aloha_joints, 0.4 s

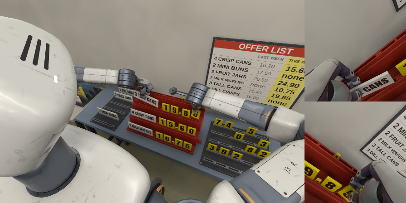R joints 92 41 -100 111 -131 71 -99, 577 -125 1012, 5 0 -100, 100 0 5, 2, tips 15 36 125, 24 55 126, 7 52 126, -10 41 59, -22 40 53. L joints 89 44 -97 113 46 -73 76, 580 151 1017, 8 5 -100, -100 1 -8, 1, tips 14 -37 124, 23 -52 125, 7 -54 125, -10 -43 56, -22 -42 51. Torso joints 745. Base. Camera 25 -206 1571, 64 37 -67, 44 -90 -8
[1.559, 0.771, -1.686, 1.972, 0.795, -1.278, 1.328, 0.01, 0.014, -0.037, 0.124, 0.023, -0.052, 0.125, 0.007, -0.054, 0.125, -0.010, -0.043, 0.056, -0.022, -0.042, 0.051, 1.609, 0.711, -1.751, 1.945, -2.291, 1.237, -1.727, 0.02, 0.015, 0.036, 0.125, 0.024, 0.055, 0.126, 0.007, 0.052, 0.126, -0.010, 0.041, 0.059, -0.022, 0.040, 0.053, 0.745, 0.000, 0.000, 0.000]

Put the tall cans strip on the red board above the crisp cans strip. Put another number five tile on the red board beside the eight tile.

[1.552, 0.766, -1.685, 1.968, 0.787, -1.283, 1.344, 0.00, 0.017, -0.055, 0.117, 0.022, -0.043, 0.122, 0.006, -0.047, 0.121, -0.010, -0.043, 0.056, -0.021, -0.041, 0.051, 1.610, 0.714, -1.753, 1.947, -2.295, 1.230, -1.739, 0.00, 0.015, 0.044, 0.123, 0.023, 0.052, 0.124, 0.006, 0.048, 0.123, -0.010, 0.041, 0.059, -0.022, 0.040, 0.053, 0.745, 0.000, 0.000, 0.000]
